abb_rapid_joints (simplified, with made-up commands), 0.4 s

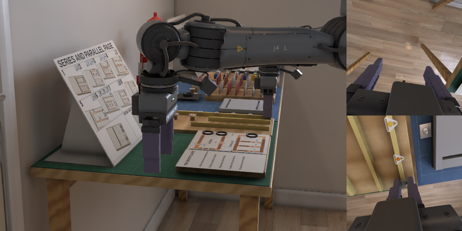R joints -18 -6 33 97 -22 -78 -11, 260 -394 36, 0 0 -100, -1 -100 0, 18. L joints 5 2 24 91 0 -97 -24, 429 419 146, 0 0 -100, 0 -100 0, 94. Torso joints 716. Base. Camera 214 1330 466, 20 -95 -25, -98 -20 0
T_ROB_R: MoveAbsJ [-17.9,-6.2,32.5,97.3,-21.7,-78.1,-11.1], v10, fine, tool0;
T_ROB_R: g_MoveTo 17.8;
T_ROB_L: MoveAbsJ [5.0,2.2,23.9,91.5,0.0,-97.0,-24.0], v10, fine, tool0;
T_ROB_L: g_MoveTo 94.0;
Set_torso [715.7];
Set_base [0.0,0.0,0.0];

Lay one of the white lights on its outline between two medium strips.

T_ROB_R: MoveAbsJ [-18.8,-6.9,29.8,100.6,-20.7,-80.4,-9.5], v60, fine, tool0;
T_ROB_R: g_MoveTo 15.7;
